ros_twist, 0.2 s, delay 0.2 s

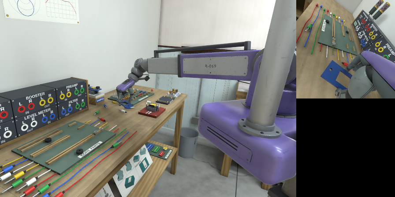R 656 296 95, 1 0 -100, -20 98 -1, 23, tips 14 15 122, 15 74 123, 7 32 70, -8 29 64, -17 31 56. Base. Camera -312 568 466, 87 -37 -32, -38 -92 5

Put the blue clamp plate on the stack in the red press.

twist: {linear: {x: 0.046, y: -0.219, z: 0.000}, angular: {x: -0.03, y: 0.02, z: 0.61}}
gripper: {position: 0.008}
thumb: {thumb_x: 0.000, thumb_y: 0.000, thumb_z: 0.000}
index: {index_x: 0.000, index_y: 0.000, index_z: 0.000}
middle: {middle_x: 0.000, middle_y: 0.000, middle_z: 0.000}
ring: {ring_x: 0.000, ring_y: 0.000, ring_z: 0.000}
little: {little_x: 0.000, little_y: 0.000, little_z: 0.000}
cmd_vel: {linear: {x: 0.000, y: 0.000}, angular: {z: 0.00}}
